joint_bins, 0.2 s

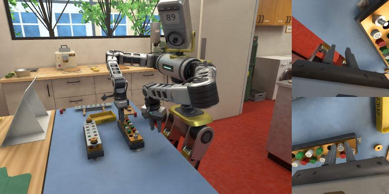R joints 98 22 -112 109 -88 70 87, 369 -48 64, -1 0 -100, -3 -100 0, 24. L joints 91 54 -106 137 -90 75 -66, 254 150 74, -18 -11 -98, 54 -84 -1, 30. Torso joints 435. Base. Camera 629 908 513, -37 -87 -31, -92 40 -1

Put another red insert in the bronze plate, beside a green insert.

133 130 132 130 134 133 127 74 128 128 128 128 128 128 128 69 128 128 128 128
